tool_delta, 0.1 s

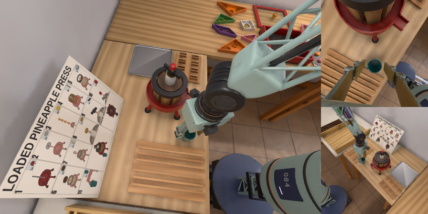R 171 614 189, 1 100 -1, 97 -1 26, 78. Base. Camera 680, 7 89 44, 100 -8 0

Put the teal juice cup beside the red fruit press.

R499500507500501500468 B500500500
